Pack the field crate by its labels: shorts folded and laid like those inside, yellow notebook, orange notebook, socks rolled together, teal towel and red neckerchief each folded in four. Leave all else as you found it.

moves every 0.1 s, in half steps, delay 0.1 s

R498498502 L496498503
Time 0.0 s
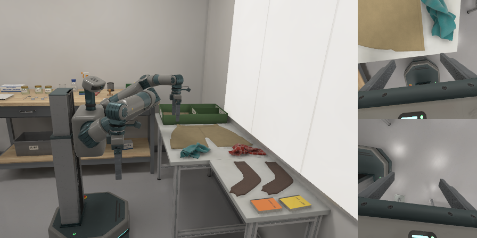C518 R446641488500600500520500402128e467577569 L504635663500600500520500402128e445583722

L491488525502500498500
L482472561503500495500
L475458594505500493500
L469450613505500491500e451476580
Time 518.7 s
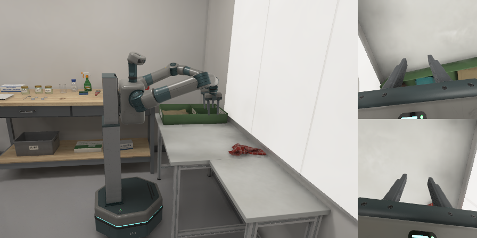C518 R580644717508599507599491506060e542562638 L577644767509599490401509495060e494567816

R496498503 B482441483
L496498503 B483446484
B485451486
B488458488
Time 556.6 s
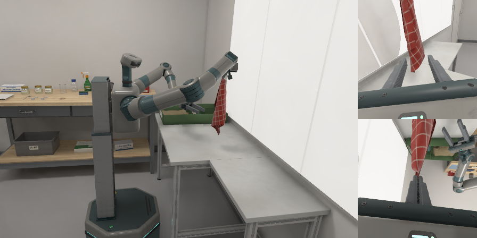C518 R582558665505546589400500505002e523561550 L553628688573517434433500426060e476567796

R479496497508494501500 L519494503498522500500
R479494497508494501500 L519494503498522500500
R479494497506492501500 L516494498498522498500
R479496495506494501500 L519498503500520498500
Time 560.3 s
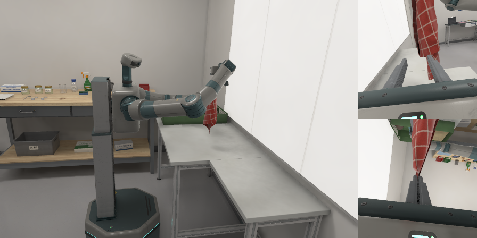C518 R568555663489527596401500488002e526579543 L571624690525514404403500475055e481634795

L528446456496504499497
L528446456496504499500
R496496501 L528446458496504499500e549474459
L528444458496504499500
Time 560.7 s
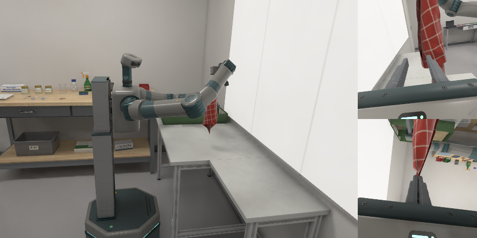C518 R568556663489527596401500489002e526579543 L576616683522511403402500478052e488631789

L527448460496504499500
L518460469
L508478485498500498497
hold
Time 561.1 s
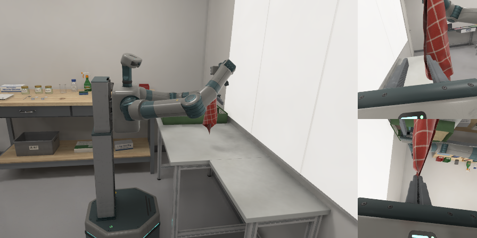C518 R568555662489527596401500489002e526579543 L581608677520509402402500480052e495627782

R496498503
L498498500500500500500
L498498500
hold
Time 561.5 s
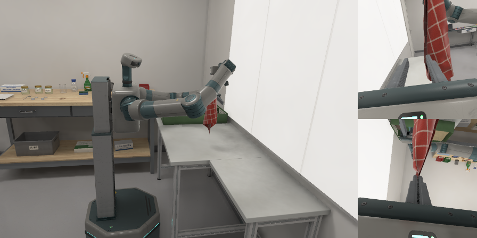C518 R568555663489527596401500488002e526579543 L581608677520509402402500480049e496627782

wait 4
L496498503
hold
hold
hold
L499498490
L501498480
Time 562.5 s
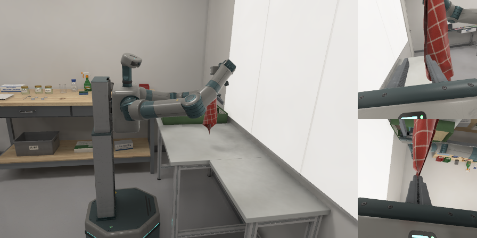C518 R568555663489527596401500488002e526579543 L581608677520509402402500480049e496627782

L504498469
L505498467
L505498467
L505498467e517498477
